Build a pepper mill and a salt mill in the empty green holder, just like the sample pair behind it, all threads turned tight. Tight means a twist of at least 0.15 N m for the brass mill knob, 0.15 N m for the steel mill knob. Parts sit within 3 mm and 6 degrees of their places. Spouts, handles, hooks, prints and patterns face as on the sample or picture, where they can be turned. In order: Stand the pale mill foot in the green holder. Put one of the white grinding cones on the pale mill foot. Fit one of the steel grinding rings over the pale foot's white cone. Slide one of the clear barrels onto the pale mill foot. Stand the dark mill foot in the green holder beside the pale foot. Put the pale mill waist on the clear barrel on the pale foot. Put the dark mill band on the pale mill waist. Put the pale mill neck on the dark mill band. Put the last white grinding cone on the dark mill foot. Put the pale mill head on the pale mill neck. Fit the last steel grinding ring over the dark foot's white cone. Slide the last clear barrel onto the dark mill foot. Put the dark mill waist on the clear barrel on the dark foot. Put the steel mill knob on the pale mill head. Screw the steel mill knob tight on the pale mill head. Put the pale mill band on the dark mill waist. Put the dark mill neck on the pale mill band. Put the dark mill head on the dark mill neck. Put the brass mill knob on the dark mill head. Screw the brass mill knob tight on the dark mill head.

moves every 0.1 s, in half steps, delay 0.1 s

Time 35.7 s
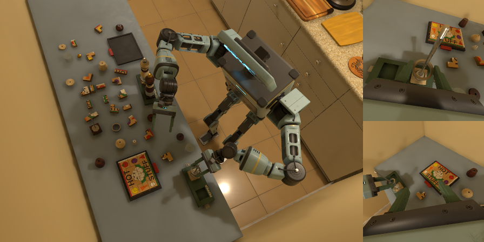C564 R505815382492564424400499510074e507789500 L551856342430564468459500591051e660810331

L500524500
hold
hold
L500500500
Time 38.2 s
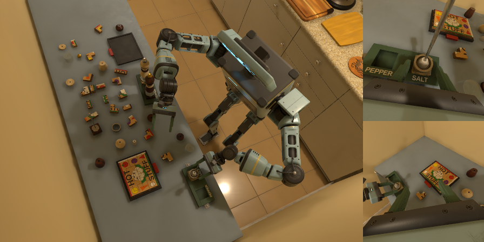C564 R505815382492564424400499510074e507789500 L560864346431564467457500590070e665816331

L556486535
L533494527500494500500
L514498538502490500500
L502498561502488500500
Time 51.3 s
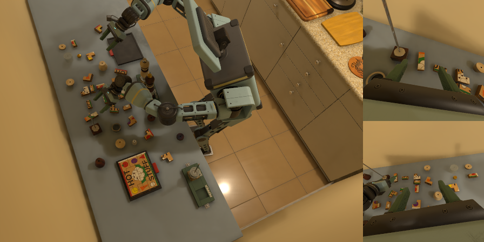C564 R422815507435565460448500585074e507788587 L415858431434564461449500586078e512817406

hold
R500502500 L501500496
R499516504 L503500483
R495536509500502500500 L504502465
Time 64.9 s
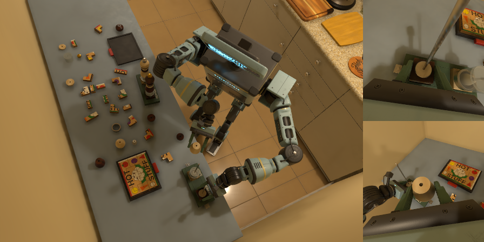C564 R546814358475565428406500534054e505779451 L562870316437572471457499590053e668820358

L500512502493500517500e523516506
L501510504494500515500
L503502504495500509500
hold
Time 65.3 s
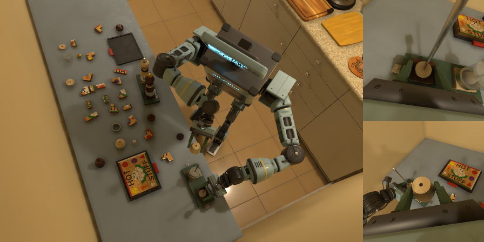C564 R545814358475565428406500534054e504779451 L562872316430564468458499591053e672823359

L500500502500500502500
hold
hold
L500500500500500500520
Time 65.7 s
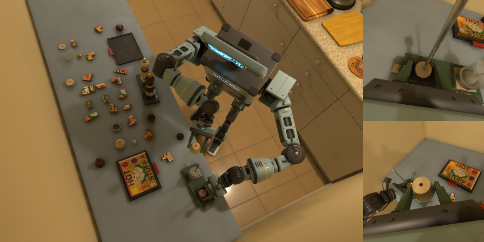C564 R545814358475565428406500534054e504779451 L562872316429563468458499591053e672823359

hold
hold
hold
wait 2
R492500503 L518490509
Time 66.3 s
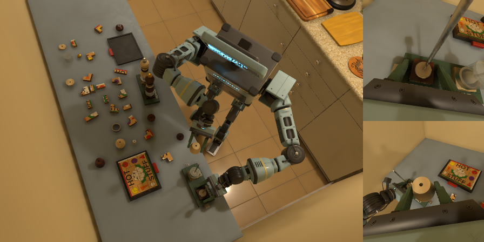C564 R545814358475565428406500534054e504779451 L562872316429563468458499591073e672823359

R489500506498502500500 L538480520
R493500505 L556472535
R498500502500502502500 L568472554500500500489
L571482571
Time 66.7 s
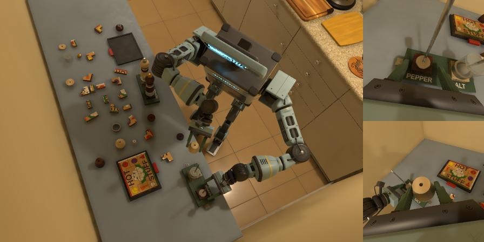C564 R543814359474564428406500535054e503779452 L572868322430563467457499590073e685821363

L567494584e574488532
L566498593e573486537
L564500593
L556502580
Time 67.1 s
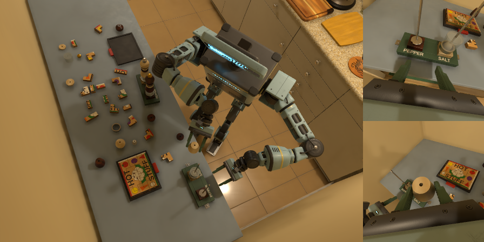C564 R543814359473564428406500535054e504779452 L586866341430563467457500590062e702819371

L545502566
L530502544
L516500524
L506500511
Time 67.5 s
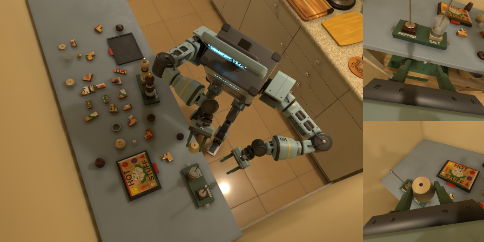C564 R543814359473564428406500535054e504779452 L595866353430563467457500590062e709817376

hold
hold
hold
R511504478
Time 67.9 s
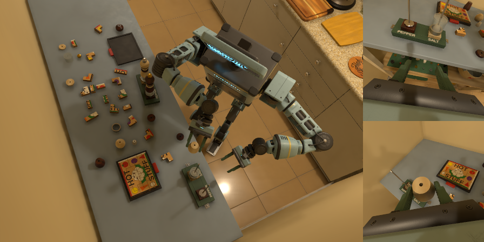C564 R543814359473564428406500535054e504779452 L596866354430563467457499590062e709817376

R523508456
R530512438
R534514434
R526516449
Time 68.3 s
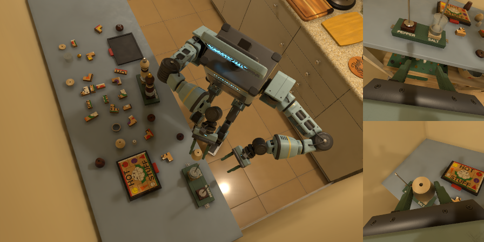C564 R549817347473565429406500535054e514782443 L596866354430563467457499590062e709817376

R515516469 L500500500
R506516485
R501516496
R500514500
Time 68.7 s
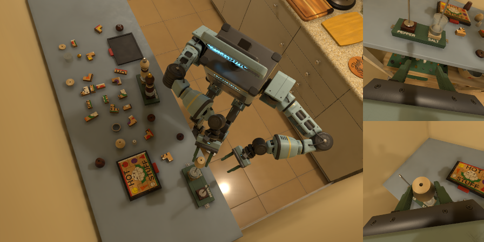C564 R551820342473564428406500535054e517785440 L595866354430563467457499590062e709817376

R500514500
R500516500
R500516500
R500510500
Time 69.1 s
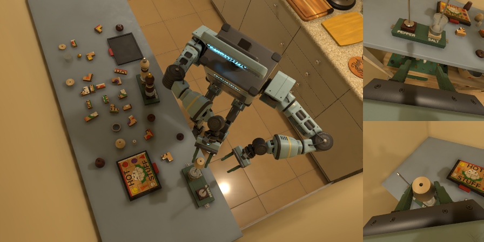C564 R551824342473564428406500535054e517787440 L596866354430563467457499590062e709817376

hold
hold
hold
R500532500
R500564500e495526495
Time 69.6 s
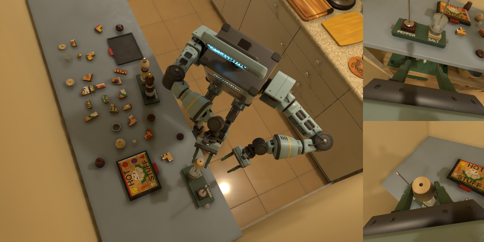C564 R551826342473564428406500535054e516788440 L596866354430563467457499590062e709817376

R500588500e497536492
R500594500e497542492
R500592500500498500500
R500578500
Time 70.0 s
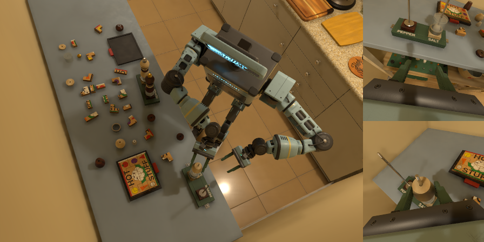C564 R551846342473564428406500535054e516797438 L596866354430563467457499590062e709818376

R500556500
R500536500500500500515
R502516500
hold
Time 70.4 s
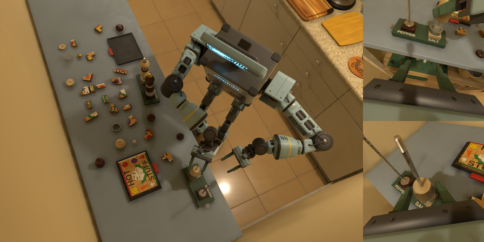C564 R552855342473564428406500535069e516802437 L596866354430563467457499590062e709818376

hold
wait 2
R508486523
R516470546500500500497 L496500501
R516452550 L475498506500498500500
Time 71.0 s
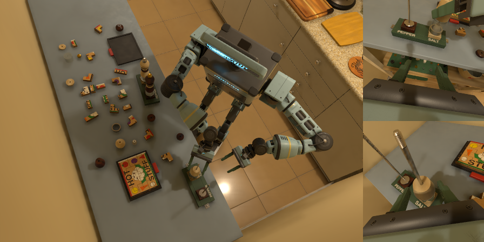C564 R553853346473564428406500534069e514800438 L595866354430563467457499590062e709818376

R513444542e488456514 L449496512500496500500
R502454524502502500500 L420496521500492498500
R486468510 L400494531500490498500e387532440
R449480510500506500500 L403494538502490500500e380530449
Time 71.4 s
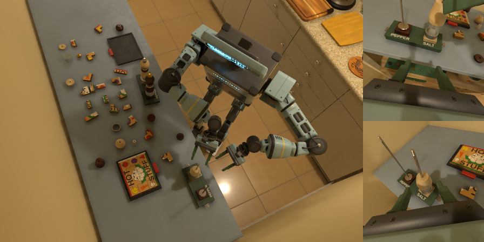C564 R555843353473564428406500535066e511793441 L582865358431563465454499589062e692823366

R415480516500510500500 L417490536500492500500e395528465
R390488522500512500500 L444494529500494500500e424520480
R382492523500512500500 L465496524500496500500
R398498521500510500500 L462496531500496498500
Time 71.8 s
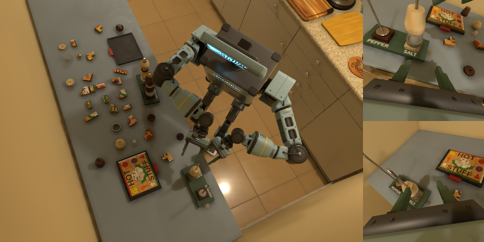C564 R535839357468564430409500542066e498791451 L566864365433564461449499586062e674828361

R422500517500508498500 L448496543500494498500
R437500512500506500500e472496529 L444496554500492500500e404518494
R441500514500506500500 L448496555500492500500e407514499
R423498523500508500500 L464494542
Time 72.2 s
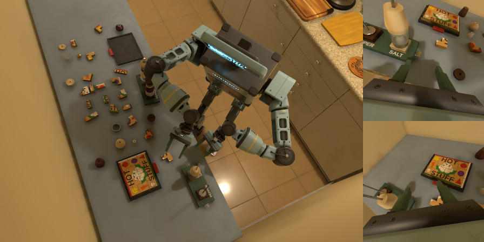C564 R518839360464564432412500547066e491791458 L556863374436564458445499583062e655832359

R396500531500512500500 L475496534500496500500
R381502540500514500500e454504562 L471498547500496500500
R376500547500514500500e455502570 L463496569500494498500
R377498551500512500500e457504574 L460494588500492498500e387508529
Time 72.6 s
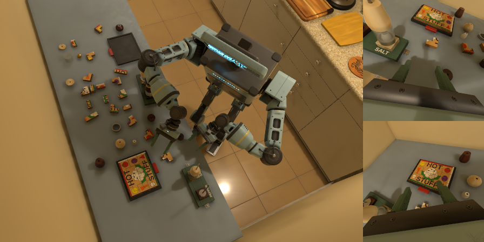C564 R496839368458564436416500554066e481792472 L549862384437564456442499581062e640834362

R381500554500512500500e465506571 L461492596500490500500e380486532
R406500546500512500500 L472494578e403468528
R429498534500510500500 L482496552498496500500e434464519
R446500527500506500500 L494500523e467478511
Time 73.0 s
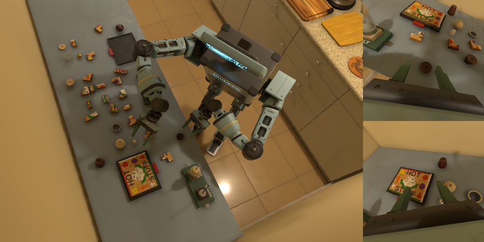C564 R473839379453564439421500561066e475793485 L541861402440564452437499578062e619829368

R448500527500506500500
R430500542500508500500
R408500558502512500500
R394500570500512500500
